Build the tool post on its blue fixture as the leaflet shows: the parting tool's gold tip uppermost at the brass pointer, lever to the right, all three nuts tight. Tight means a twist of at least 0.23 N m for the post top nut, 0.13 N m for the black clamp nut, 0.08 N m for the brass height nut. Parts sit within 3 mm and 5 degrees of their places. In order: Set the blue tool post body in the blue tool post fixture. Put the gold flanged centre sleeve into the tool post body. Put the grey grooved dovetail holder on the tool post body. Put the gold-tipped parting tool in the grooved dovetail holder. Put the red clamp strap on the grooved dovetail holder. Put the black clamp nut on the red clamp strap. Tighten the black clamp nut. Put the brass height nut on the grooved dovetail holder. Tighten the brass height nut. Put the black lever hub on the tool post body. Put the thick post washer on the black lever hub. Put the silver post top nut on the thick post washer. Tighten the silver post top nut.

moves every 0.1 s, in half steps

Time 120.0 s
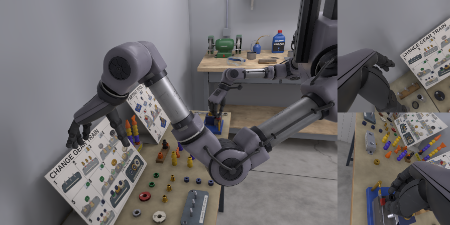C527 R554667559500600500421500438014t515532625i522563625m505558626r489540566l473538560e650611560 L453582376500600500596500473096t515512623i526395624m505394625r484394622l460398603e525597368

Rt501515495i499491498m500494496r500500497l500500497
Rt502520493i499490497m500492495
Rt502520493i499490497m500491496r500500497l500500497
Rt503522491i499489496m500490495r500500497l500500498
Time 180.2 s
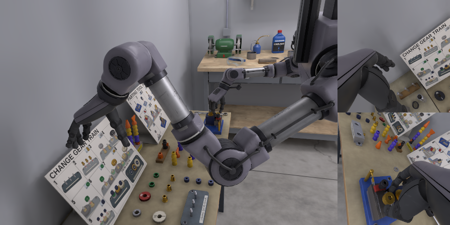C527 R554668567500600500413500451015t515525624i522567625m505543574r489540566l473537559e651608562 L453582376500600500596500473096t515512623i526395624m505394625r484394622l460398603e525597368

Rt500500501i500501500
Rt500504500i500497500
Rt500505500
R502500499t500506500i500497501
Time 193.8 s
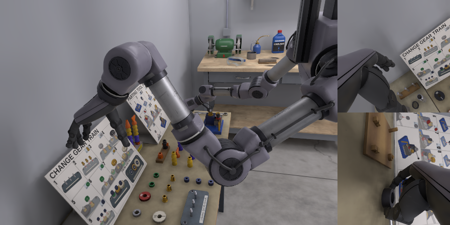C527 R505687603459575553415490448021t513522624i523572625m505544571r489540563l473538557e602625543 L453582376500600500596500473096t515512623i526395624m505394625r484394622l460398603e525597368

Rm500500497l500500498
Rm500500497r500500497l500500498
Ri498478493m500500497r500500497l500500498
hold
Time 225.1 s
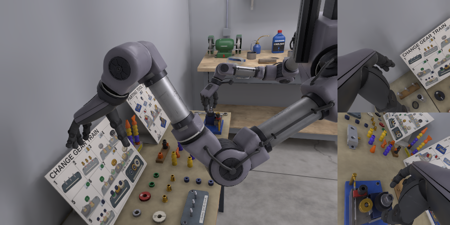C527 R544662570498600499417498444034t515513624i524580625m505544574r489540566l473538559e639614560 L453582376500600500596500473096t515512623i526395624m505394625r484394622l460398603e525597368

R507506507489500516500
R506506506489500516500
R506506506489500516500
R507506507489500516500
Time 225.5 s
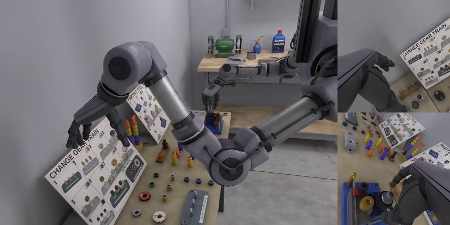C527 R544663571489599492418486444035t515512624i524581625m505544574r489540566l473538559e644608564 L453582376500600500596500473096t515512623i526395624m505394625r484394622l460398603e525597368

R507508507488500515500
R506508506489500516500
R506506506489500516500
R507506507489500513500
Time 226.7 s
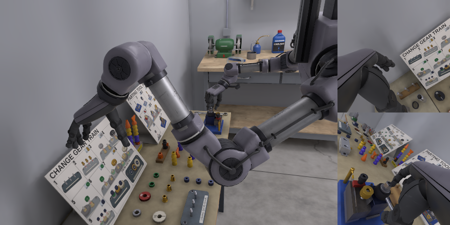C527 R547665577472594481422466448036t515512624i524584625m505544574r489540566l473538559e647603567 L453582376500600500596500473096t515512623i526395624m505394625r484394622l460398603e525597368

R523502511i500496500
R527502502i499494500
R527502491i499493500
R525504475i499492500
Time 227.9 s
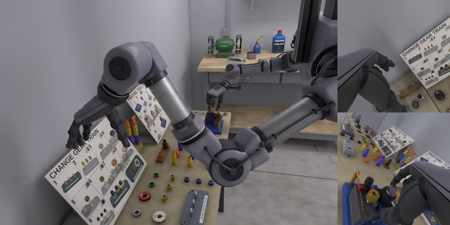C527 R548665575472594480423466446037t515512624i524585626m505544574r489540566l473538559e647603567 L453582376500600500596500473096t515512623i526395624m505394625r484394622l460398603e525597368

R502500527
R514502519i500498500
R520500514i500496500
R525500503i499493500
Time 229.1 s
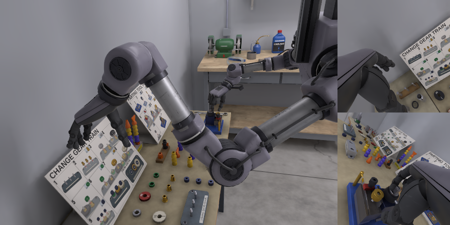C527 R551666573473594480423466446031t515512624i523573625m505544574r489540566l473538559e650600568 L453582376500600500596500473096t515512623i526395624m505394625r484394622l460398603e525597368

R474498523i501510501
R479496534i501510501
R498498532
R515500521i500499500
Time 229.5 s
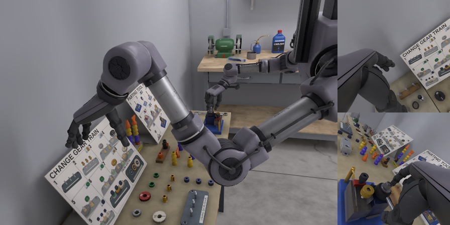C527 R547665577472594480423466447037t515512624i524586626m505544574r489540566l473538559e646604567 L452582376500600500596500473096t515512623i526395624m505394625r484394622l460398603e525597368

R522502513i500497500
R525502503i499493500
R527502491i499490500
R526502477i499489500
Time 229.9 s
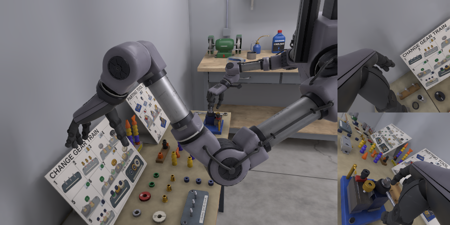C527 R550665580472594482421466448038t515512624i524587626m505544574r489540566l473538559e649599569 L452582377500600500596500473096t515512623i526395624m505394625r484394622l460398603e525597368

R520504464i499490499
R513508457i499494499
R490506469
R477498489i500503501
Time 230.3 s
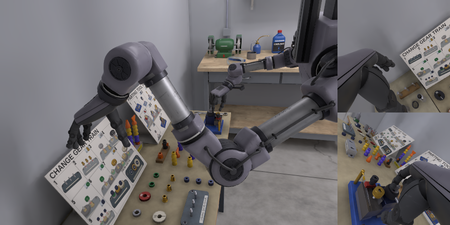C527 R552666574472594480422466447031t515512624i523573624m505544574r489540566l473538559e651598569 L453582376500600500596500473096t515512623i526395624m505394625r484394622l460398603e525597368

R475500501i500507501
R472500508i501510501
R475500513i501512501
Ri501515502
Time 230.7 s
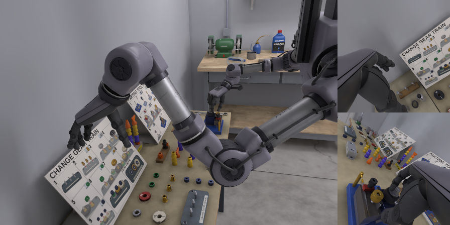C527 R550666572473594479423466446030t515512624i523570624m505544574r489540566l473538559e649602567 L453583376500600500596500473096t515512623i526395624m505394625r484394622l460398603e525597368

Ri501517502
Ri501517502
hold
Ri500497500
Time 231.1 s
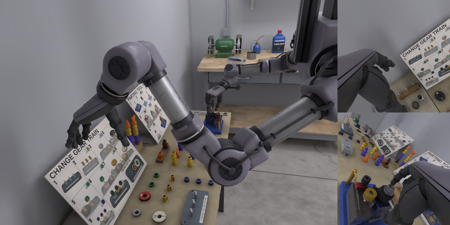C527 R547666575472594480423466446039t515512624i524589626m505544574r489540566l473538559e647603567 L452582376500600500596500473096t515512623i526395624m505394625r484394622l460398603e525597368

Ri499492499
hold
Ri499495500
hold
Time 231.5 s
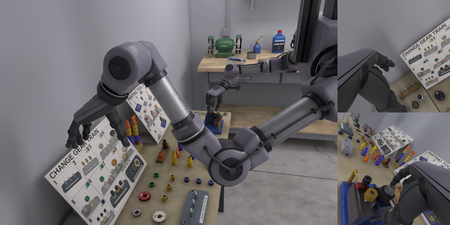C527 R548666574472594481422466447037t515512624i524584626m505544574r489540566l473538559e647603566 L453582376500600500596500473096t515512623i526395624m505394625r484394622l460398603e525597368

R498500504501502502500i499495500
R494498506501504502500
R493498507501504502500i499494499
R494498509
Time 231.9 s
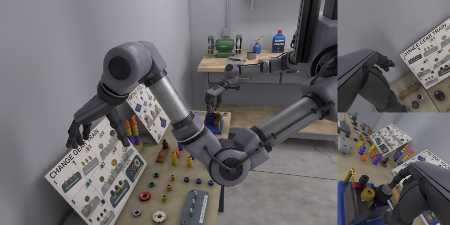C527 R546665575471594482421466448034t515512624i523580625m505544574r489540566l473538559e647604566 L453582376500600500596500473096t515512623i526395624m505394625r484394622l460398603e525597368

R495500510
R495500510i500498500
R496500512
R500500512i500501501
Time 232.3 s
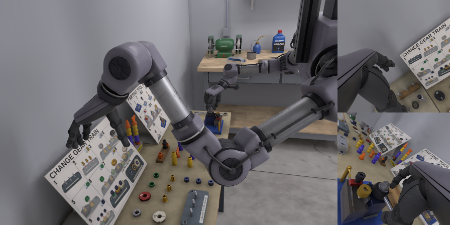C527 R545665578471594482422466448033t515512624i523577625m505544574r489540566l473538559e646605566 L453582376500600500596500473096t515512623i526395624m505394625r484394622l460398603e525597368

R502500511i500503500
R505500511
R506500510
R510500508i500501500
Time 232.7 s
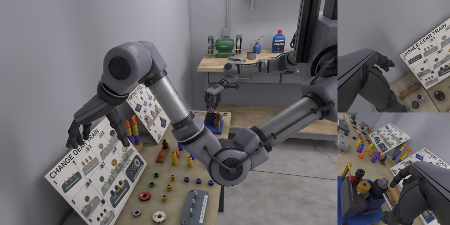C527 R547665580471594482422466448035t515512624i524580625m505544574r489540566l473538559e645604566 L453582376500600500596500473096t515512623i526395624m505394625r484394622l460398603e525597368

R510500505
R511500503
R512500500
R511500498
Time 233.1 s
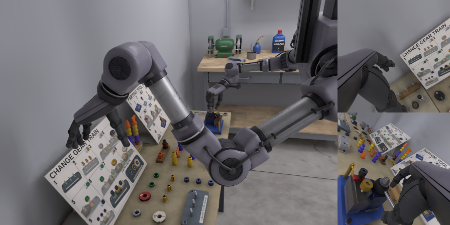C527 R549665580471594482422466448035t515512624i524581625m505544574r489540566l473538559e647602567 L453582376500600500596500473096t515512623i526395624m505394625r484394622l460398603e525597368

R510500496
R510500494
R509502492
R507500489
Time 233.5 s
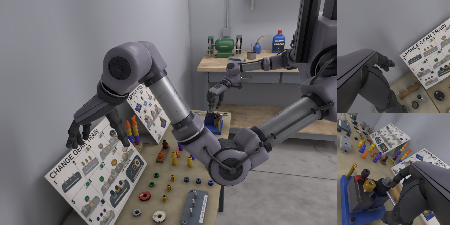C527 R550665580471594482421466449034t515512624i523580625m505544574r489540566l473538559e649600568 L453582377500600500596500473096t515512623i526395624m505394625r484394622l460398603e525597368

R506502482
R502502499500500500500
Ri500504501
R498502501i500505501
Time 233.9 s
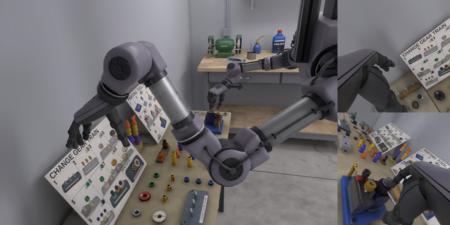C527 R551666580471594482421466449034t515512624i523579626m505544574r489540566l473538559e649599569 L453582376500600500596500473096t515512623i526395624m505394625r484394622l460398603e525597368

Ri500502500
Ri500503500
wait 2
R504500495499496498500
R507500493
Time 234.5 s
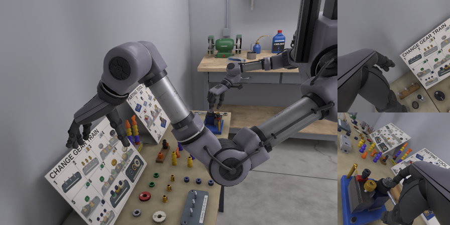C527 R551666580471594482421466449034t515512624i523579626m505544574r489540566l473538559e649599569 L453582376500600500596500473096t515512623i526395624m505394625r484394622l460398603e525597368

R510500489497494499500i500503500
R511502487497494499500i500504500
R506502487
R503502486i500505500
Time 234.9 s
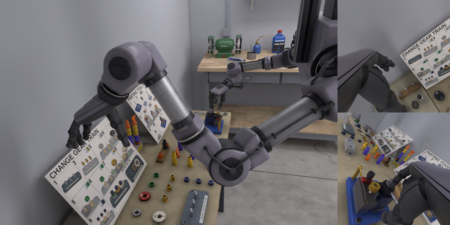C527 R553666578472594481422466447034t515512624i523578626m505544574r489540566l473538559e650598569 L453582376500600500596500473096t515512623i526395624m505394625r484394622l460398603e525597368

R503500486i500506500
R502500485
R498500485i501508500
R493500485
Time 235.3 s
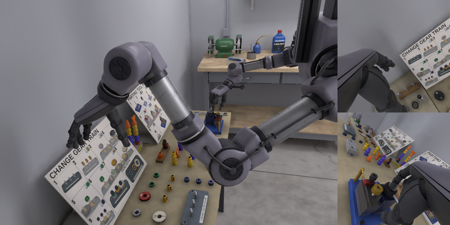C527 R554666576472594481423466447033t515512624i523576625m505544574r489540566l473538559e651597569 L453582377500600500596500473096t515512623i526395624m505394625r484394622l460398603e525597368

R491502485i501510501
R487500487i501512501
R485500488i501514501
R499500503i501515500
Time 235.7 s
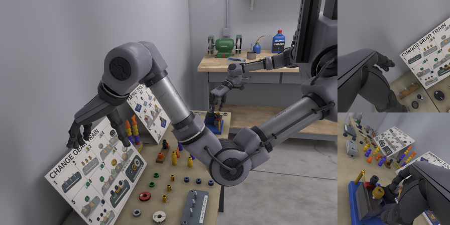C527 R553666574472594480423466446031t515512624i523574625m505544574r489540566l473538559e651598569 L453582377500600500596500473096t515512623i526395624m505394625r484394622l460398603e525597368

Ri502517500
Ri501517500
hold
hold
Ri501512499
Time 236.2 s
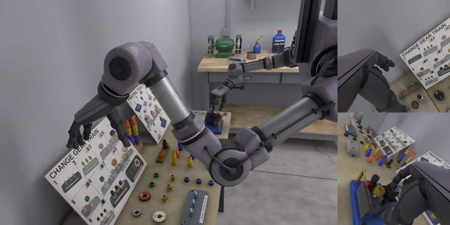C527 R554666575473594480423466446035t515512624i524581626m505544574r489540566l473538559e651597569 L453582376500600500596500473096t515512623i526395624m505394625r484394622l460398603e525597368

R495494499t500504500i500499500
R500486496t500508500i499494500
R498476497496510490500t500511500i499490500
R489470497490522476500t500510500i499488500
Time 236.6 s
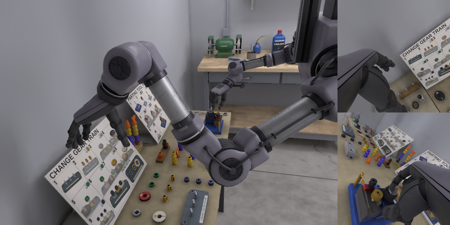C527 R553663574476595480419469450022t515521624i523573626m505544574r489540566l473538559e652593571 L453582376500600500596500473096t515512623i526395624m505394625r484394622l460398603e525597368

R479472496481532465500t500503500i499495499m500500499
R472478496474538457500t500498500i500498500m500500501
R472488496469540458500t500501500i500498500m500500501
R472496496466542460500t500501500i500499500m500500501
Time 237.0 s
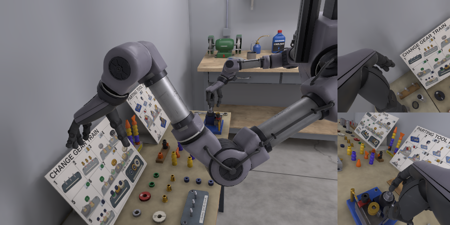C527 R549659573497593465403488479018t515523624i522568626m505543575r489540566l473538559e648598569 L453582376500600500596500473096t515512623i526395624m505394625r484394622l460398603e525597368

R473500498463542462500t501507499i500494499m500500498r500500499l500500499
R473504498460542466500t500502500i500499500m500500499r500500501l500500501
R478512499464536472500t500503499i500497499r500501500l500500499
R486520499471528480500t499499500i500502500m500500501r500500501l500500501
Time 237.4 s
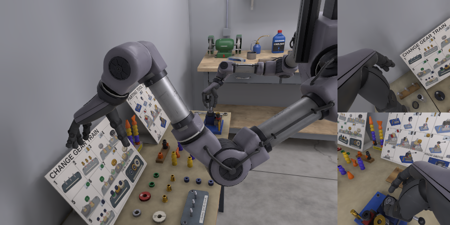C527 R544660572504580441401509506012t515527624i522565625m505543574r489540566l473538559e640609564 L453582376500600500596500473096t515512623i526395624m505394625r484394622l460398603e525597368

R493524500481518488500t500499500
R497522499
R500516500
hold
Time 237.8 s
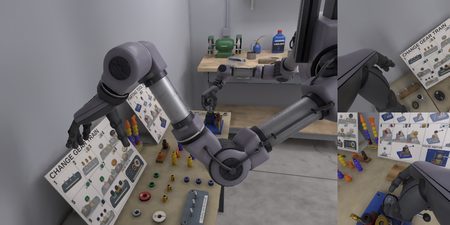C527 R544664571503577436401513511014t515526624i522567625m505543574r489540566l473538560e637612562 L453582376500600500596500473096t515512623i526395624m505394625r484394622l460398603e525597368

R500502500500500500500l500500499
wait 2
R503502501t500503500i500498500
R506502499500498500500t500504500i500497500
Ri500496500
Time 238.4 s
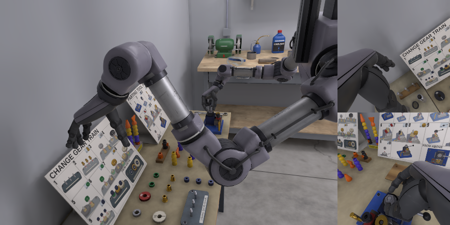C527 R544664571503577436401513511012t515528624i522566625m505544574r489540566l473538559e637612562 L453582376500600500596500473096t515512623i526395624m505394625r484394622l460398603e525597368

Rt500503500i500496500
Rt500503500i500496500
Rt500503500i500496500
Rt500503500i500496500
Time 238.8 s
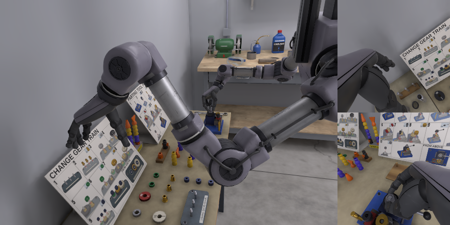C527 R544664571504577436401513510006t515531624i522561626m505544574r489540566l473538559e637612562 L453582376500600500596500473096t515512623i526395624m505394625r484394622l460398603e525597368

Rt500499500i500499500
Rt501512496i499488495m500500498r500500498l500500499
Rt503525490i498476488m500500497r500500497l500500497
R501502502500502500500t504534484i497468482m500500497r500500497
R504500502500516500500m500500497r500500497l500500498
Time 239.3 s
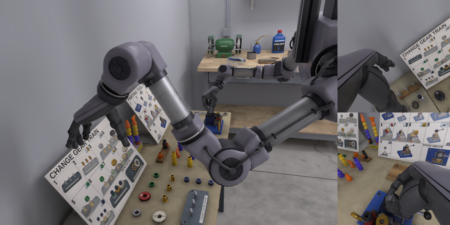C527 R544664571503576436402513512002t514534623i521558624m505544571r489540563l473538556e637612562 L453582376500600500596500473096t515512623i526395624m505394625r484394622l460398603e525597368

R505500501502530499500m500500497r500500497l500500498
R507500503502538499500m500500497r500500497l500500498
R507502503500540500500m500500497r500500497l500500498
R505502501500540500500
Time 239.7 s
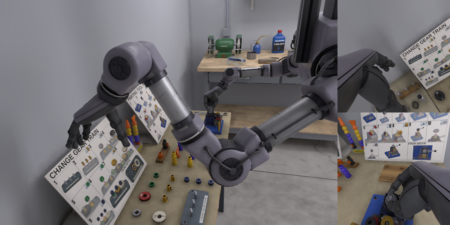C527 R545664571487577437408514537001t511535623i521558625m505544567r489540560l473538554e648608563 L453582376500600500596500473096t515512623i526395624m505394625r484394622l460398603e525597368

R505502501500538500500t508530486m500500497r500501497l500501498
R505502501501538502500
R505502501501540502500t510530486i497469482m500500497r500501498l500501498
R507502500501540502500
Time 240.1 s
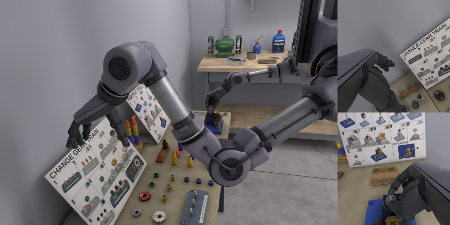C527 R545664570470577443421514560000t510536622i521559625m505544564r488541557l473539552e656606562 L453582376500600500596500473096t515512623i526395624m505394625r484394622l460398603e525597368

R505502501500538500500t512529487m500501498r500501499l500501499
R504502500500530500500
R503502501501520502500
R503502501501516502500
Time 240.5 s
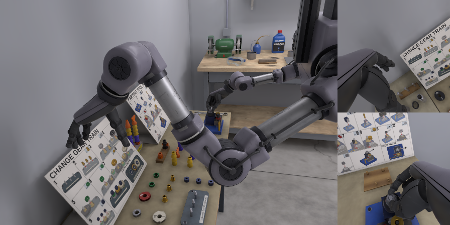C527 R545664570460577450433514573000t510537622i521559625m505545563r488542556l472539551e660609558 L453582376500600500596500473096t515512623i526395624m505394625r484394622l460398603e525597368

R503502501498516501500
R503502501500516500500t513529486r500501499l500501499
R503502501500514500500
R500500500500498500500
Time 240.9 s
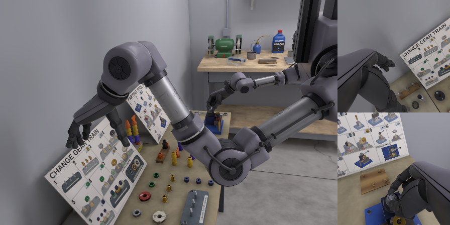C527 R545664570456577453440514579000t510537622i522559625m505545563r488543555l472540550e661612555 L453582376500600500596500473096t515512623i526395624m505394625r484394622l460398603e525597368

Rt514528487i497467481
hold
hold
hold
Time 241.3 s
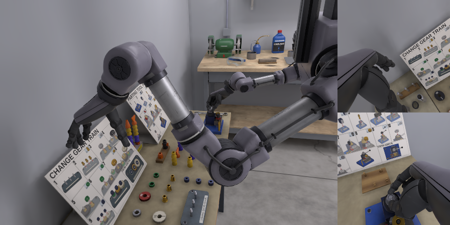C527 R545664570458577452437514577000t510537622i522559625m505545563r488543555l472540550e661611556 L453582376500600500596500473096t515512623i526395624m505394625r484394622l460398603e525597368

R501500502501518502500t515528487
R503502501499532503500
R503502498499540503500
R503500498500538500500
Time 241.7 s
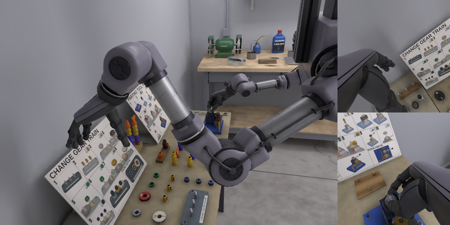C527 R546664570448576461454514588001t511536622i522559625m505545563r488543555l472540550e662616550 L453582376500600500596500473096t515512623i526395624m505394625r484394622l460398603e525597368

R502500499500526500500
hold
Rt515530486i498466480
hold
hold
